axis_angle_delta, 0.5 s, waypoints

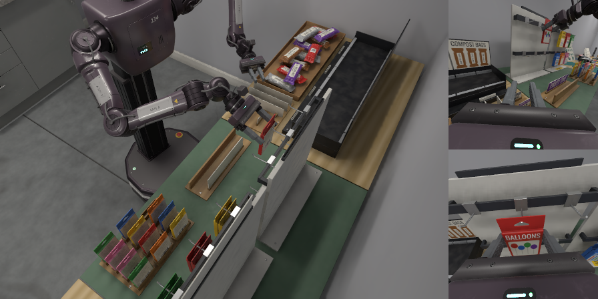R 728 -5 349, 89 17 -43, 18 -98 0, 76. L 434 326 179, 87 -50 -6, -50 -87 0, 26. Base. Camera 1084 -567 1153, -41 42 -81, 72 69 0

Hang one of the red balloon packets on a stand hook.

right position: 3.0 0.5 -1.7; rotation: 0.62 -0.71 0.33 0.1; gripper: 7.3
left position: 0.0 0.0 0.0; rotation: 0.97 0.18 -0.14 0.1
base: 0.0 0.0 0.0
